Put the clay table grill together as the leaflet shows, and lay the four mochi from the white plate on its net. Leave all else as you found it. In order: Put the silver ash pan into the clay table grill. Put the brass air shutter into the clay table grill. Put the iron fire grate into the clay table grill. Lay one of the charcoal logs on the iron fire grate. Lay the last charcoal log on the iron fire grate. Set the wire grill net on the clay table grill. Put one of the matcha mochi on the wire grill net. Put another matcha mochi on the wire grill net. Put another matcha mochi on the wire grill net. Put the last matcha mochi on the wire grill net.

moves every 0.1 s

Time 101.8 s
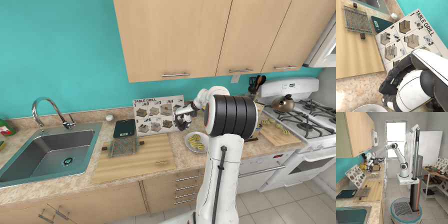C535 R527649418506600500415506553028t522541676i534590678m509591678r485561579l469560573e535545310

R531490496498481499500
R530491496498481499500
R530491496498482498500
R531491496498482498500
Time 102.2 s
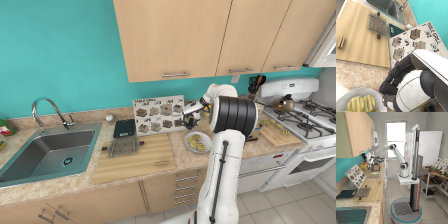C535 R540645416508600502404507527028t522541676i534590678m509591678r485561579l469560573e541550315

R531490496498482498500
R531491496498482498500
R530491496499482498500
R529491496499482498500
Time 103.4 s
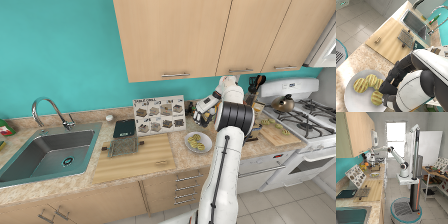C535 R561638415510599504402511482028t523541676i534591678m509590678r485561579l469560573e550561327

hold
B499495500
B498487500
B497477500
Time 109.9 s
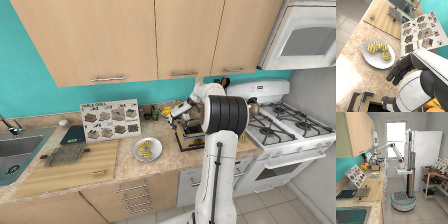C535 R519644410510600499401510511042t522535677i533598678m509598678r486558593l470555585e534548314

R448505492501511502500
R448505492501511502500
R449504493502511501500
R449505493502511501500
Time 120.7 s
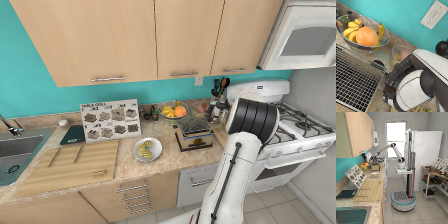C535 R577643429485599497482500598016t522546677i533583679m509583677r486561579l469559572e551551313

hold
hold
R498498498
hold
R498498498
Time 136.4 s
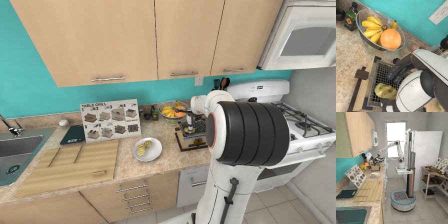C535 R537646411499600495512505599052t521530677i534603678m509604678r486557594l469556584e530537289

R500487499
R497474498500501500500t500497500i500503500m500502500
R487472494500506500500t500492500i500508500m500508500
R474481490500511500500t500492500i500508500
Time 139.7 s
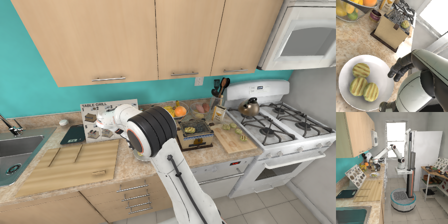C535 R454662383497600500599503515069t521521677i534611678m509612678r486557594l469556584e490553306

R500528522499500508500
R499531518499500507500t500502500i500498500m500498500
R500528509t500505500r500500498l501500499
R500522502t500502500r499500500l501500500
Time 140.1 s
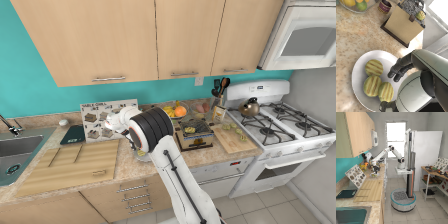C535 R453675389490599498598510515064t521524677i534610678m509610678r486557593l470556584e488558313

R499516499
R500513499r500500501
R501506499
hold
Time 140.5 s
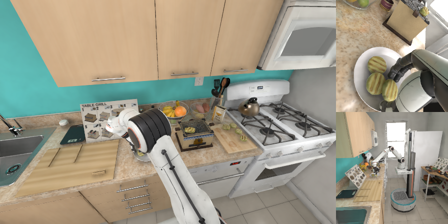C535 R452679389490599499598511515064t521524677i534610678m509610678r486557594l470556584e486560314

hold
R501500499t500499500
Rt500502500i500497500m500497500
Rt500508500i500492500m500492500
Rt500511500i500488500m500488500
R501499499t500511500i500488500m500488500
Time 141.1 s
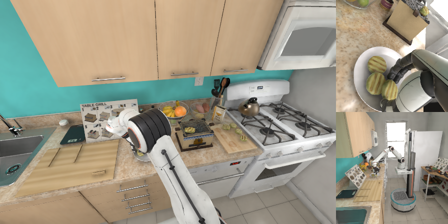C535 R452680389490599499598511515051t521531677i534602678m509603678r486557594l470556584e486560314

Rt500510500i500488500m500488500
Rt500510500i500487500m500487500
Rt500512500i500494500m500493500
Rt500500499i500493499m500493499
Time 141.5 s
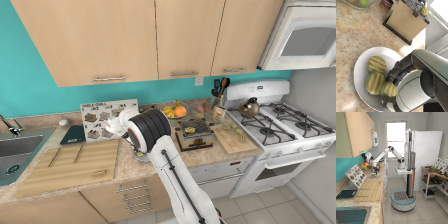C535 R452680389490599499598510515033t522537677i534591679m509593679r486557594l470556584e486560314

Rt500505498r500500499l500500499
Rt500505498i499494499r500500497l500500498
Rr500501497l500500497
Rr500501497
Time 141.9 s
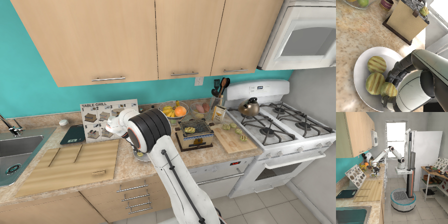C535 R452680389490599499598510515030t521538677i534588679m510590679r486557591l470556583e486560314

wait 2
R501500500l500500499
Rr499500499
R501500499
R501500499
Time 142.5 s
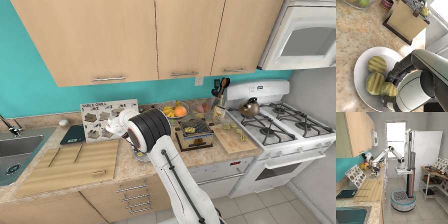C535 R452680389490599499598510515028t521539677i534587678m510590679r486558589l469556581e486560314

hold
R502497499
R502492499
R502485500
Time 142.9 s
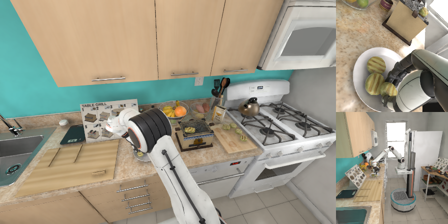C535 R452678389490599499598510515027t521539677i534586678m510589679r486558589l469556581e487560314

R503480500
R504478500
R504479500
R502486500
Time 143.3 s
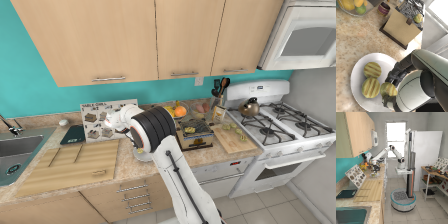C535 R453670389489599499598511515027t522540677i534586678m510589679r486558589l469556581e489557311

hold
hold
hold
R509488501500497500500
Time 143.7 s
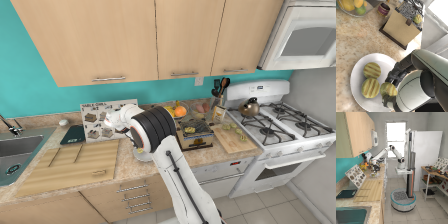C535 R453669389490599499598510515026t522540677i534586678m509589679r486558589l469556581e490556311

R518475503500494500500
R526464506500491500500
R531459507500489500500
R533456507500489500500
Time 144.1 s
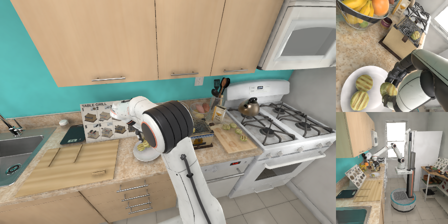C535 R465653392490599497595511530026t521540676i534586678m509589679r486558589l469556581e499549305

R533455507501489499500
R533457508501489498500
R535459509500489499500
R541464509500488499500
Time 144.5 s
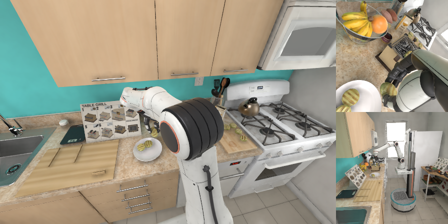C535 R480635396491599496588510546026t522540676i534586678m509589679r486558589l469556581e510541296

R545469510501488499500
R548476511501488499500
R550482512501488499500
R552490512501488499500
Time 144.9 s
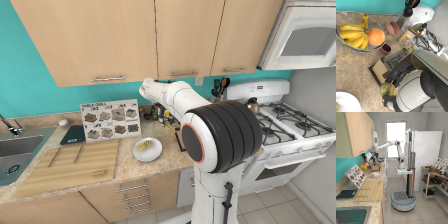C535 R501626401493600495578509562025t522540676i534586678m509588679r486558589l469556581e520537288

R553495512501488499500
R553498512501489499500
R553499512502489499500
R554500512502489499500
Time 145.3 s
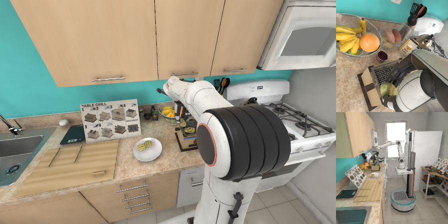C535 R524625407494600494565508575025t522541676i534586678m509588678r486558589l469556581e525536283

R554500512502490499500
R554500513502489499500
R554500513502489499500
R553502512502489499500
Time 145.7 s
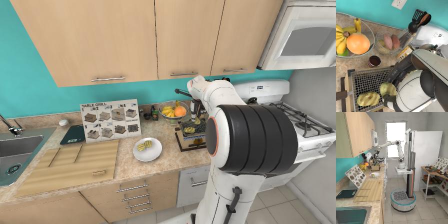C535 R547625413496600494551507586025t522541676i534586678m509588678r486558589l469556581e529536285

R549507511502489499500
R533523508502489500500
R516538504502491500500
R504540500501495499500
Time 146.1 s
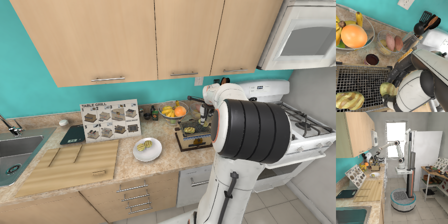C535 R559637416497600494537506593025t521541676i534586678m509588678r486558589l469556581e533538291

R499534499501498499500
R498526499
R499518499
R499508499
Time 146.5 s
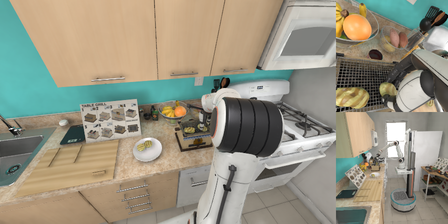C535 R559647416498600495536505593025t522541676i534586678m509588678r485558589l469556581e534539294

hold
hold
hold
Rt500502500i500501500m499500500l501500500
Rt500496500i500507500m500506500r500500502l501500502
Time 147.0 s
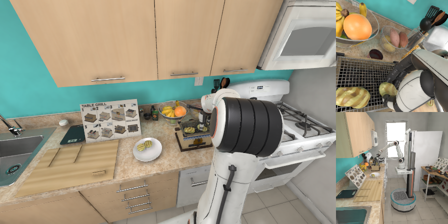C535 R559647416498600495536505593025t522541676i534586678m509588678r486558589l469556581e534539295

Rt500491500i500514500m500513500r500500503
Rt500489500i500515500m500514500l500500503
Rr500500503
Rl500500502
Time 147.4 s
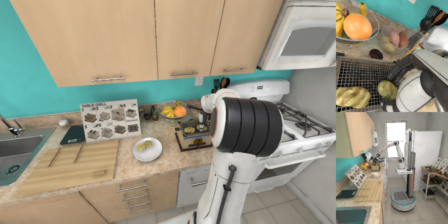C535 R559647416498600495536505593051t521530676i534602678m509603678r486557593l469556584e534539295

hold
hold
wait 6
R499487499
R496475499500499500500t500498500i500502500m500502500
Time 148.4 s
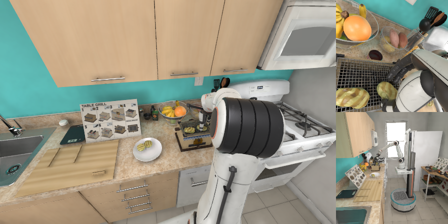C535 R559644416498600495536505593052t521530676i534603678m509603678r486558594l469556585e533539294

R486473498501495500500t500492500i500508500m500508500
R473480498501490500500t500491500i500509500m500509500
R461488499500486500500
R453495499500483500500
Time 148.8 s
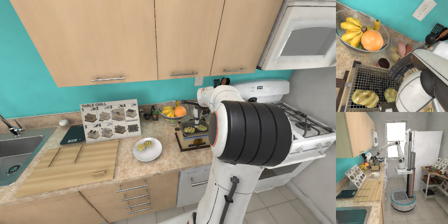C535 R546636416500600496520504598069t521521676i534612678m509612678r486558594l469556585e531537289

R450499498500482501500
R449499497501482501500
R449500498501482501500
R450500498501483502500
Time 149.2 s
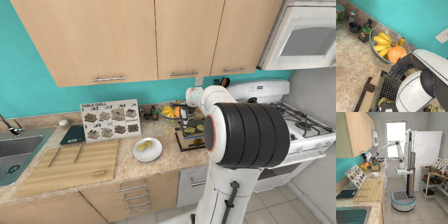C535 R523636415501600497493503600070t521521676i534612678m509613678r486558594l469556585e529537287

R450500498501483502500
R451501498501482502500
R451505499500482502500
R452509499500482502500
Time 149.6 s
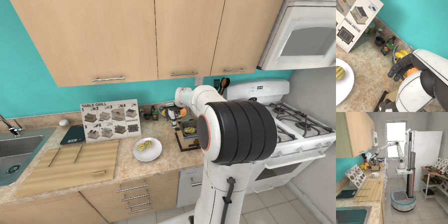C535 R502638415502600498467503594070t521521676i534612678m509613678r486558594l469556585e526537290

R454514498501482502500
R456518498501482502500
R458523498501483502500
R459527498501483502500
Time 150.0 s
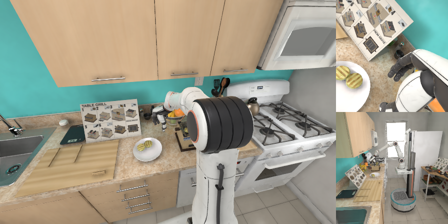C535 R483646414502600499442502582070t521521676i534612678m509613678r486558594l469556585e523540297

R461528498501483503500
R464526499501484503500
R472521499500487502500
R480514498500491502500
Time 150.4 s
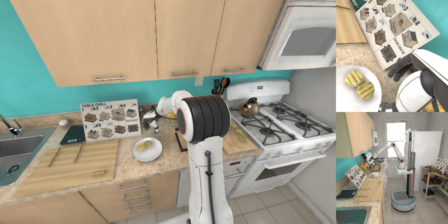C535 R468657414501600500426501567070t521521676i534612678m509613678r486558594l469556585e519544307

R491506499
hold
hold
R501500499
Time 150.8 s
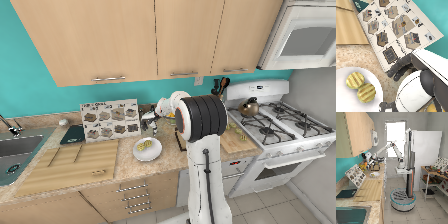C535 R467658414500600500425500566070t521521676i534612678m509613678r486558594l469556585e518545308

R499501498
R495509491
R490519484
R488528481
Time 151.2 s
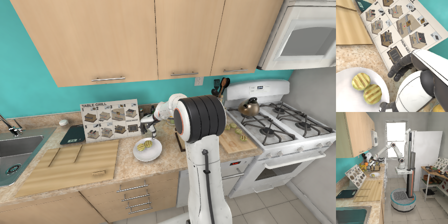C535 R464662411499600500425500566070t521521676i534612678m509613678r486558594l469556585e517545308

R489533483
R494531490
R499525495
R504516496
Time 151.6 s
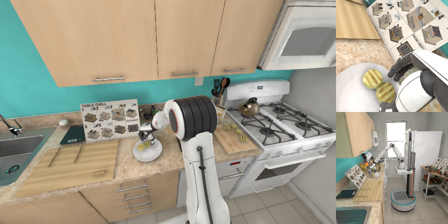C535 R461677406500600500425500566070t521521676i534612678m509613678r486558594l469556585e514548312

R507509494
R509504493
R511501491
R511500490
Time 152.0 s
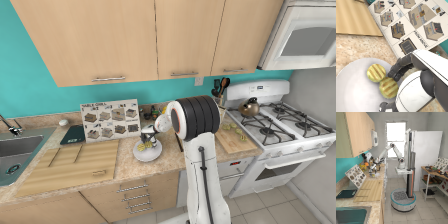C535 R465679404499600500425499566070t521521676i534612678m509613678r486558594l469556585e516547311

R511501489
R512501489
R511501491m500499499
R507501494
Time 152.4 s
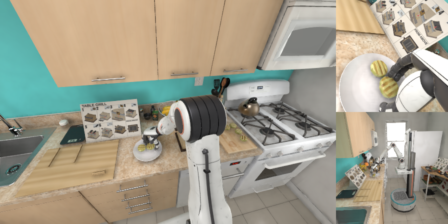C535 R469679400499600501425499566071t521521676i534612678m509613678r486558594l469556585e517545309

hold
hold
hold
hold
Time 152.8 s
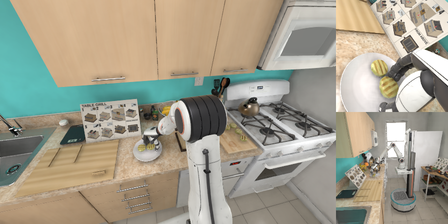C535 R470679399499600500425499566071t521520676i534612678m509612677r486558594l469556585e518545308

Ri500500499
R502500499
hold
Rm500500501
hold
Ri500499501
R501498499
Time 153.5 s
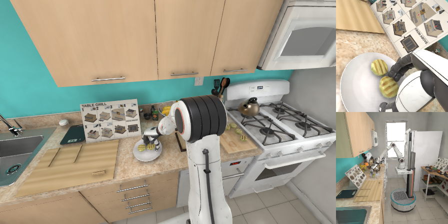C535 R470679399499600500425499566071t521520676i534613678m509613678r486558594l469556585e518545309

R500494499499501501500
R500492500498502503500
R500495503497506506500
R499501505495509509500t500502501i500498500m500498500
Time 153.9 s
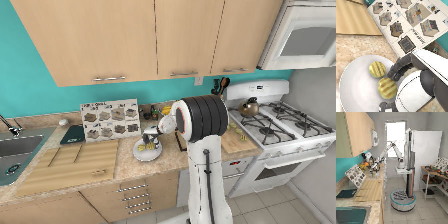C535 R469677399496600498426498568070t521520676i534612678m509612678r486558594l469556585e518545308

R499504505495508509500t500504500m500498499r500500498l501500499
R499505503497506508500t500502500i500499500r500499500l501500500
R499508500
R500510499499501501500r500500501
